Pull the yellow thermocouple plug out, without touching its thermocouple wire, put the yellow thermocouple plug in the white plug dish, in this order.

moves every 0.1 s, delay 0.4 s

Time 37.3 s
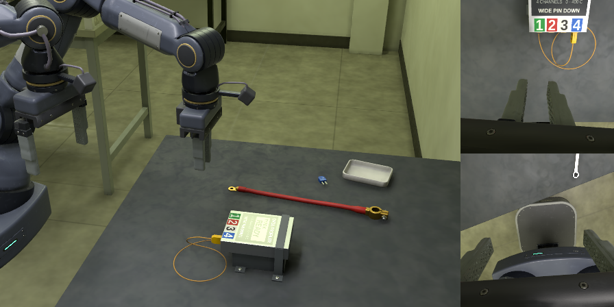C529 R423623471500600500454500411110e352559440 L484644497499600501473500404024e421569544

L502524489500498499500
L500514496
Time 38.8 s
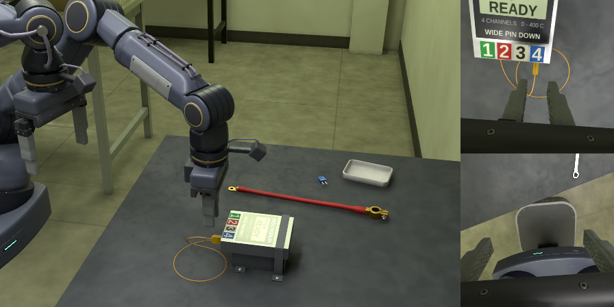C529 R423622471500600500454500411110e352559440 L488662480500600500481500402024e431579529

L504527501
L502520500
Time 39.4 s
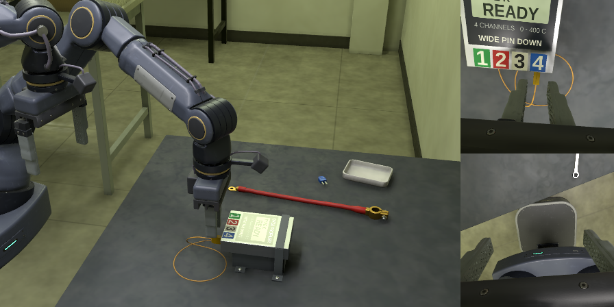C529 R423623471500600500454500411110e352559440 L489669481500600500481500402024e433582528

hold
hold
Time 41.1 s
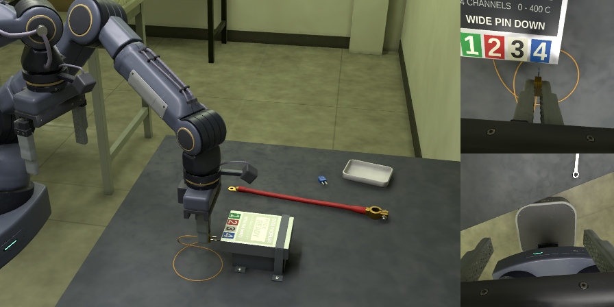C529 R423622471500600500454500411110e352559440 L483674482500600500480500402007e432580530

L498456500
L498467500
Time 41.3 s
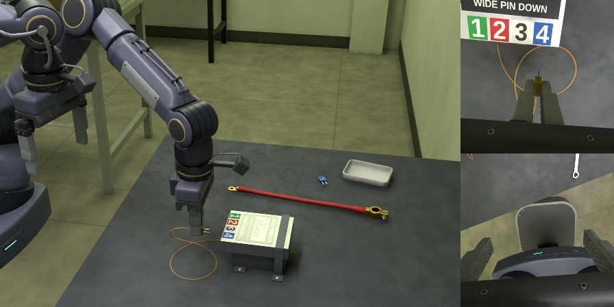C529 R423622471500600500454500411110e352559440 L481670483500600500481500402008e428576532

L499480500
hold
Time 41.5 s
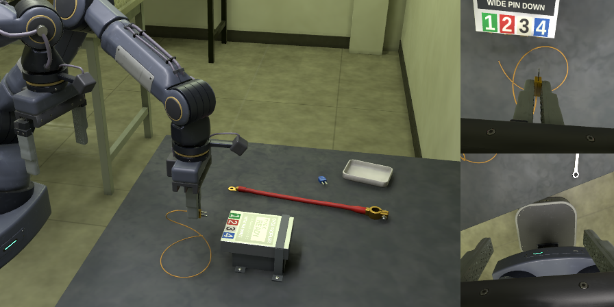C529 R423622471500600500454500411110e352559440 L480657483500600500481500402007e425573533

hold
hold
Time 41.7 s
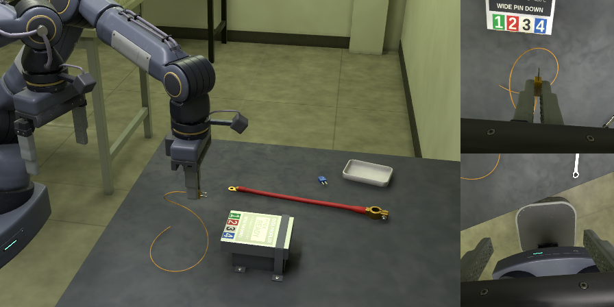C529 R423622471500600500454500411110e352559440 L479648483500600500481500402007e423571534

hold
hold
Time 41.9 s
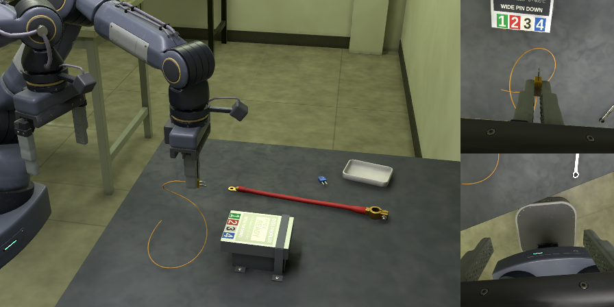C529 R423622471500600500454500411110e352559440 L479643483500600500481500402007e422570534

hold
hold
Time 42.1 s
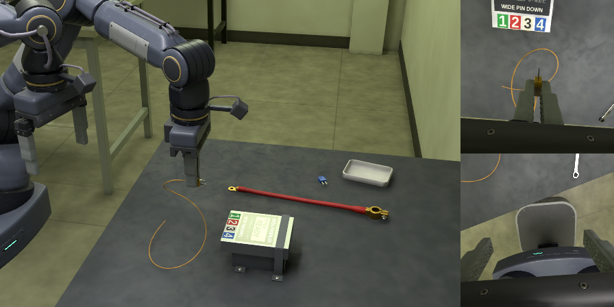C529 R423622471500600500454500411110e352559440 L479643483500600500481500402007e422570534

hold
hold
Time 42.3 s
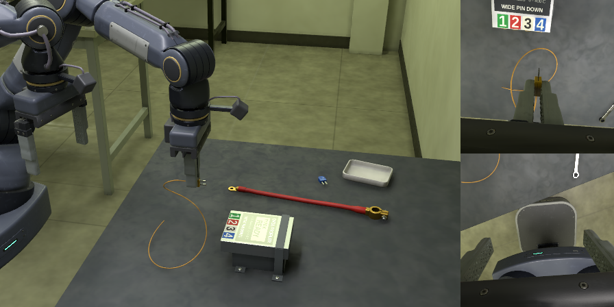C529 R423622471500600500454500411110e352559440 L479643483500600500481500402007e422570534

hold
hold
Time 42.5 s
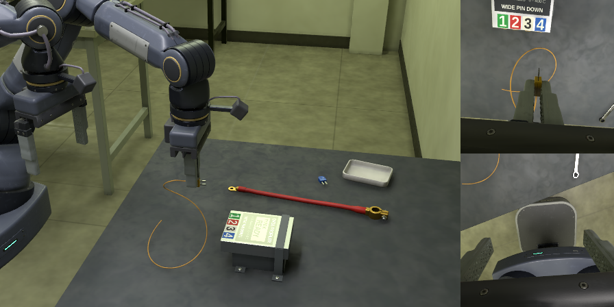C529 R423622471500600500454500411110e352559440 L479643483500600500481500402007e422570534

R499497500 L499497500
R499492500e501493500 L499492500e503494502
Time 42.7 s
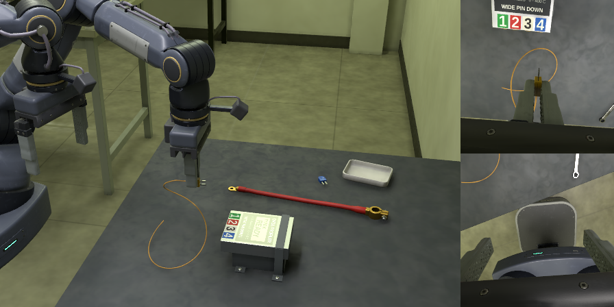C529 R423622471500600500454500411110e352559440 L479643483500600500481500402007e422570534

R499485500e501484500 L499484500e503486502
R499478500e500478500 L499477500e502479501
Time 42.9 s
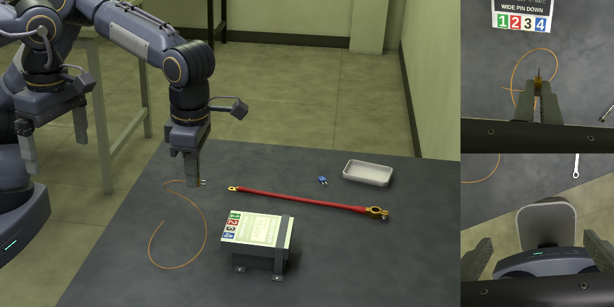C529 R423622471500600500454500411110e352559440 L479643483500600500481500402007e422570534

R498473500e500478500 L499473500e500478500
R498473500e500479500 L499474500e500479499
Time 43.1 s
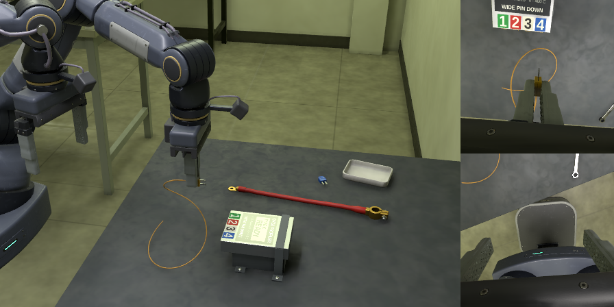C529 R423622471500600500454500411110e352559440 L480642483500600500481500402007e422570534

R499477500e501480500 L499477500e500479499
R499479500e501479500 L499478500e500479499
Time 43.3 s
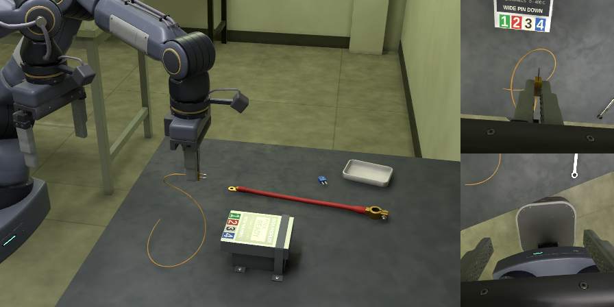C529 R423618471500600500454500411110e352556440 L480638483500600500481500402007e422568535

R499478500e501478500 L499476500e500478500
R498477500e501478500 L498477500e501478500
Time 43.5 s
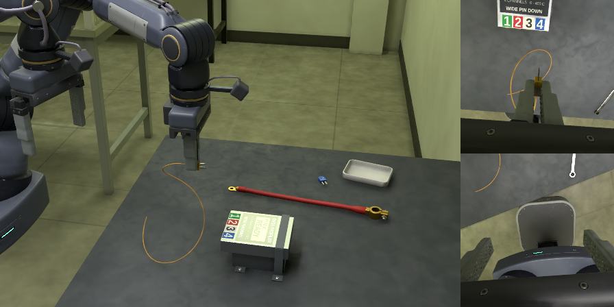C529 R423612471500600500454500411110e352551440 L480632483500600500481500402007e422563535

R498477500e501478500 L498477500e501479500
R499479500e501479500 L499478500e501479499
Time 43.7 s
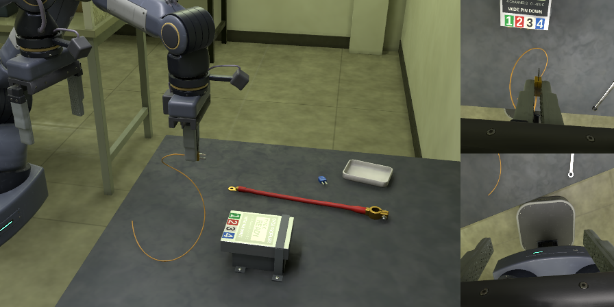C529 R423607471500600500454500411110e352546440 L480628483500600500481500402007e422558535

R499481500e501479500 L499481500e501480499
R499486500e501480500 L499486500e502481499
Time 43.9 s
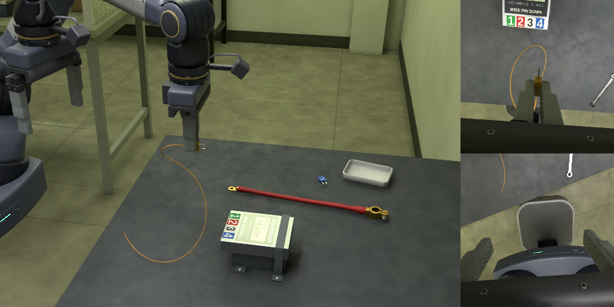C529 R423603471500600500454500411110e352542440 L480623483500600500481500402007e422553535

R498493500 L499493500
R499498500
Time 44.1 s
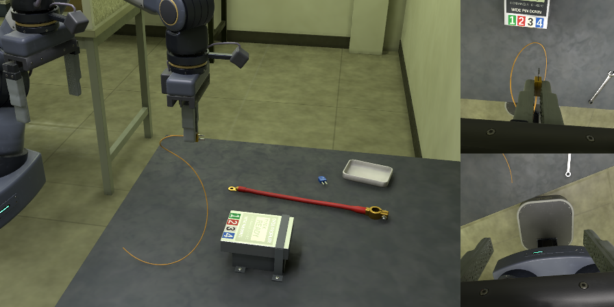C529 R423598471500600500454500411110e352537440 L479618483500600500481500402007e422549535

hold
hold
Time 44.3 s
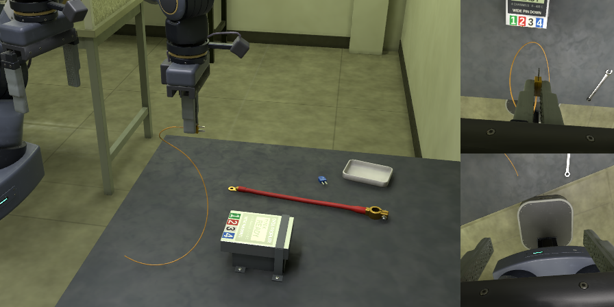C529 R423594471500600500454500411110e352532440 L480614483500600500481500402007e422544535

hold
L498499500
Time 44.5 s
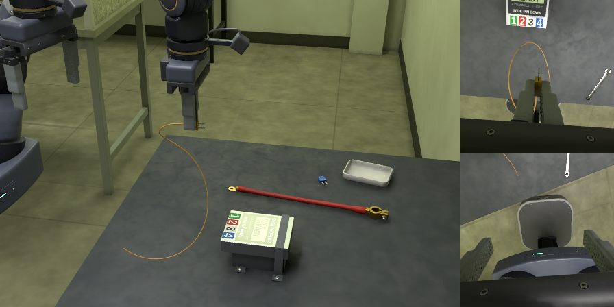C529 R423593471500600500454500411110e352529440 L480614483500600500481500402007e423541535

B502501501
B508505505
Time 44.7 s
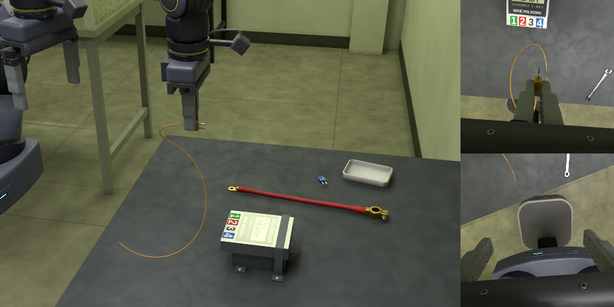C529 R423593471500600500454500411110e352530440 L480614483500600500481500402007e423542535

B517512512
B527520519
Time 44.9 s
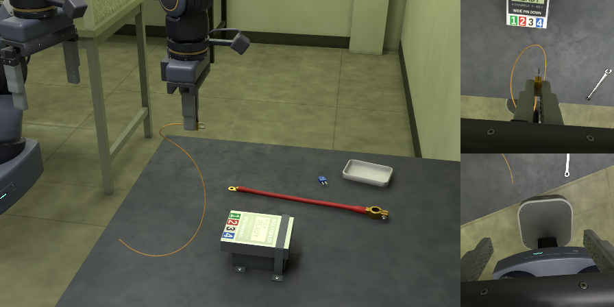C529 R423593471500600500454500411110e352530440 L480614483500600500481500402007e423542535

B536526525
B544532530
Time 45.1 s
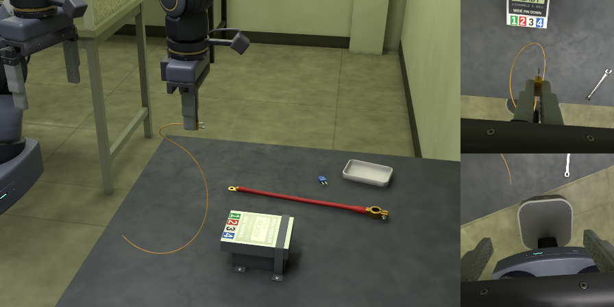C529 R424593472500600500454500411110e352530440 L480614483500600500481500402007e423542535

B550536534
B553539536
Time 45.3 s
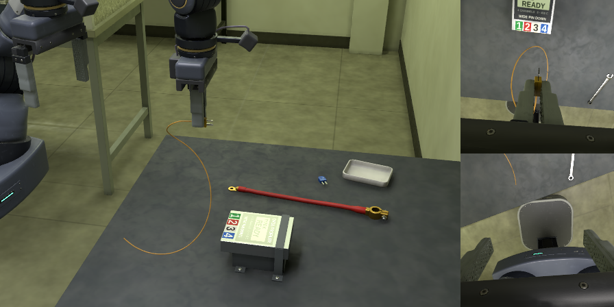C529 R429593474500600500456500410110e357530440 L485613486500600501483501401007e426542537

B552538536
B550537535
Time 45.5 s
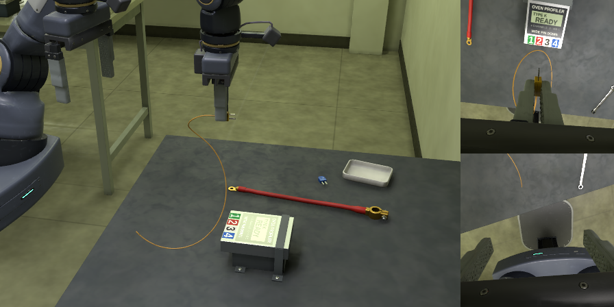C529 R441593479500600500460500409110e368530443 L496614494500600500487500401007e434542541

B549536534
B543532530
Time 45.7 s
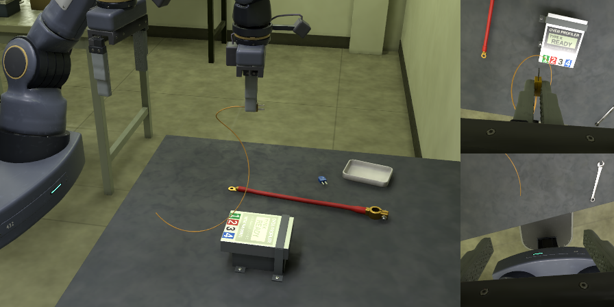C529 R452593485500600500463500407110e384530446 L506614502500600500491500400007e445542548

B536526526
B527519519
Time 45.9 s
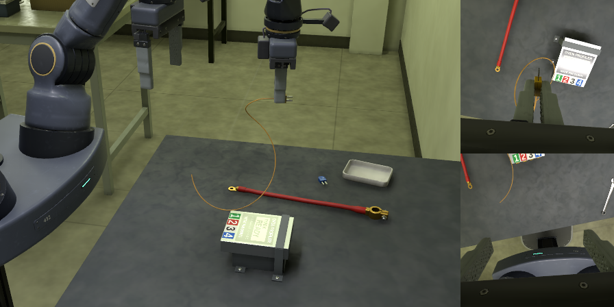C529 R470593495500600500469500405110e400530451 L523614516500600500497500400007e456542556

B517512512
hold
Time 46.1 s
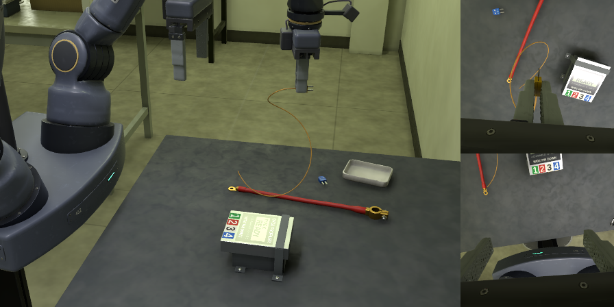C529 R482593504500600500474500403110e416529456 L535614527500600500502500400007e465541564

hold
hold
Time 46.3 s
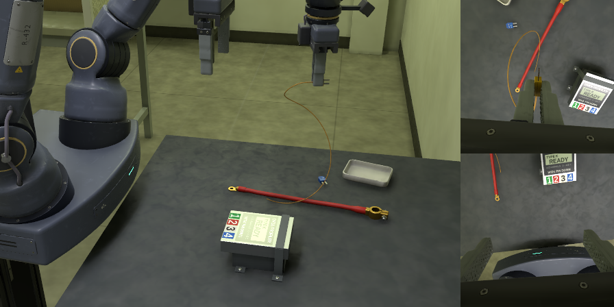C529 R492594511500600500478500403110e427529461 L543614536499600500506500400007e473542570

hold
hold
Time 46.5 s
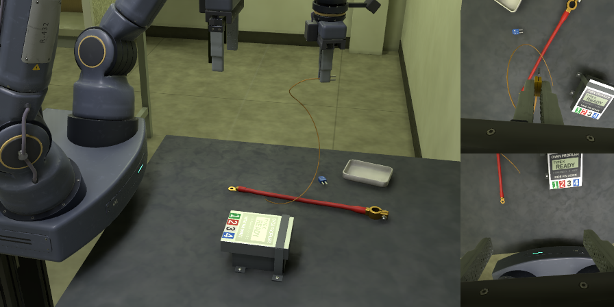C529 R495593513500600500479500402110e433529463 L546614539500600500507500400007e476541574

hold
hold
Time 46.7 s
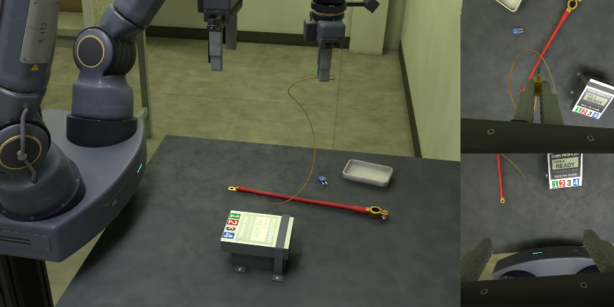C529 R494593513500600500479500402110e433529463 L545613538500600500507500400007e476541574

hold
hold
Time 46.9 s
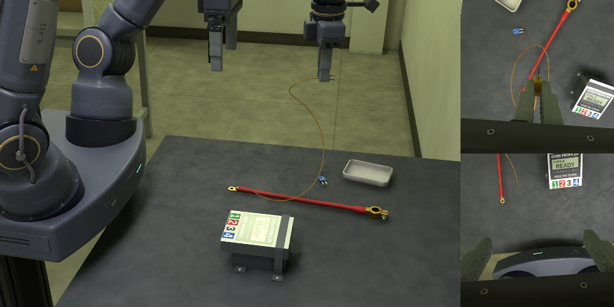C529 R494593513500600500479500402110e433529463 L545614538500600500507500400007e477542574

hold
hold
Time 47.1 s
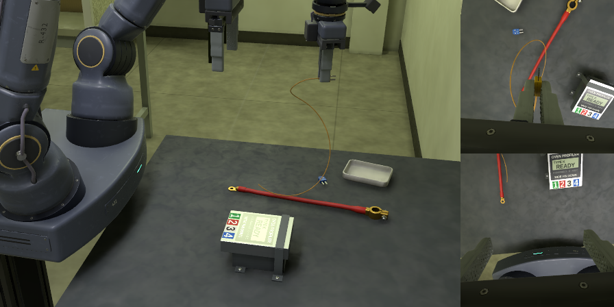C529 R494593513500600500479500402110e434530463 L546614538500600500507500400007e477542574

hold
hold
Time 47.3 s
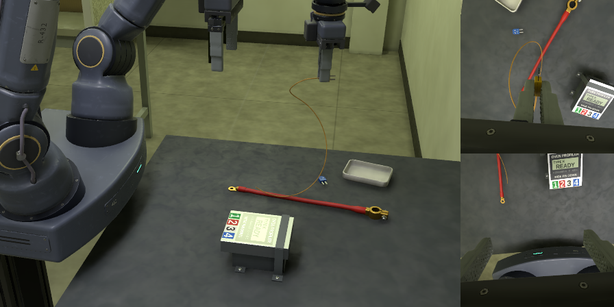C529 R494593513500600500479500402110e433529463 L545614538500600500507500400007e477542574

L510502507500506500500
L522504515500512500500
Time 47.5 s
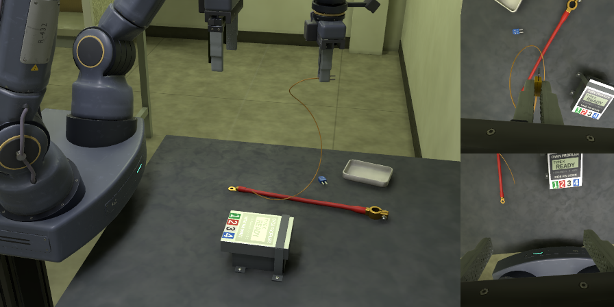C529 R494593513500600500479500402110e433529463 L545614538500600500507500400007e477542574

L534507522500515500500
L541508526500515499500
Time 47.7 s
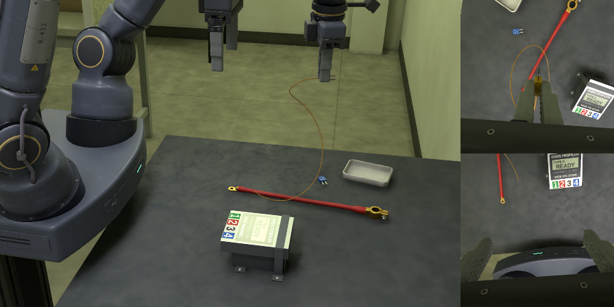C529 R494593513500600500479500402110e433529463 L545614538500600500507500400007e477542574

L544510529500515499500
L543512528500515499500
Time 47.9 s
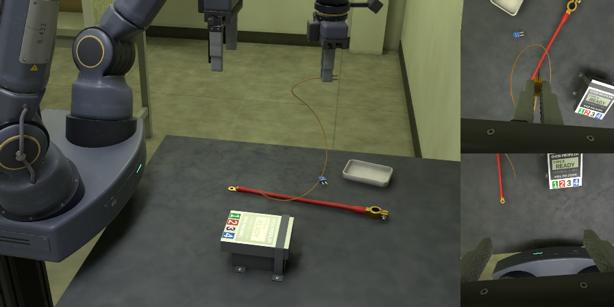C529 R494593513500600500479500402110e433529463 L548614540500600500501500400007e478542574

L539520525500515499500
L535531523500514500500
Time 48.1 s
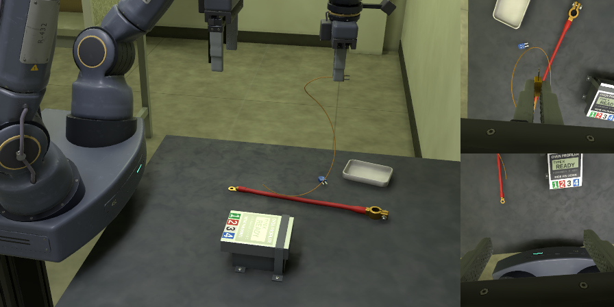C529 R494593513500600500479500402110e433529463 L556616545499600500490500401007e482546574

L525542517500511499500
L517549511500508499500
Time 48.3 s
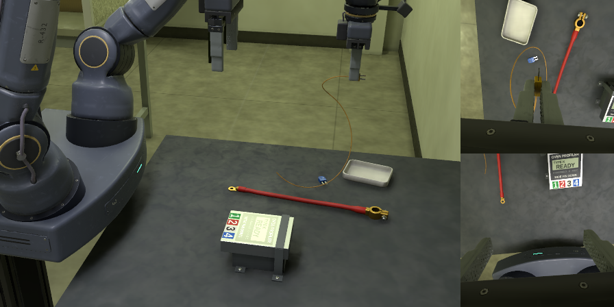C529 R494593513500600500479500402110e433529463 L566618552500600500479500402007e489553574

L509552506
L504554503
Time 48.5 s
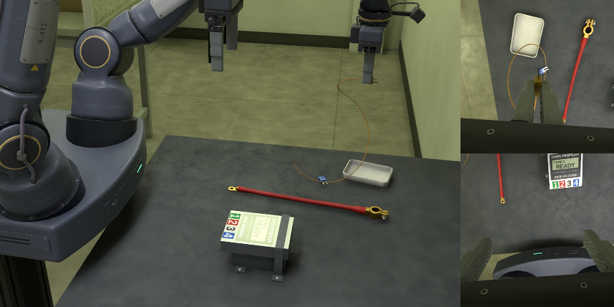C529 R494593513500600500479500402110e433529463 L574623557500600500468500405007e496562573

L501552501
L499548499
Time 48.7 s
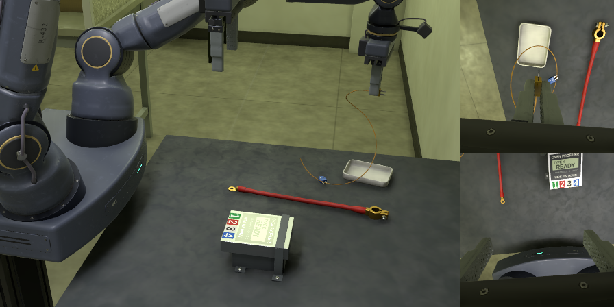C529 R494593513500600500479500402110e433529463 L579633561500600500461499408007e501571573

L498540499
L499528499
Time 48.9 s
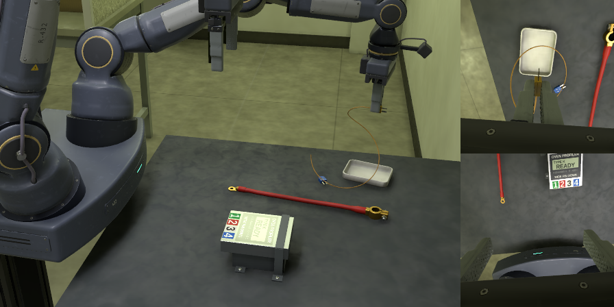C529 R494593513500600500479500402110e433529463 L581645562500600500459500409007e504577573

L499514500
hold
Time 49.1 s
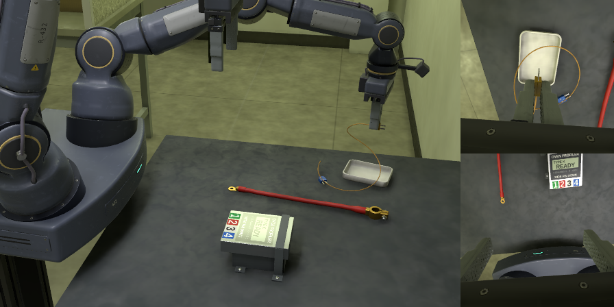C529 R494593513500600500479500402110e433529463 L582656562500600500459500409007e505581574

hold
hold
